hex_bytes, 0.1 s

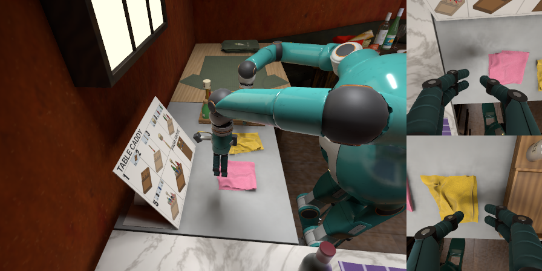R 164 607 910, 1 100 -1, 2 1 100, 36, tips 0 -27 146, 12 26 147, -12 26 147. L 39 533 523, 1 100 0, 21 0 98, 18, tips 0 18 146, 12 -17 146, -12 -17 146. Base. Camera 711, -2 61 79, 100 4 0

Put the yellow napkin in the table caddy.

8017F8847800800800B61800800800800800800800800800800800800800800800DAC800800800800800800800800800800800800
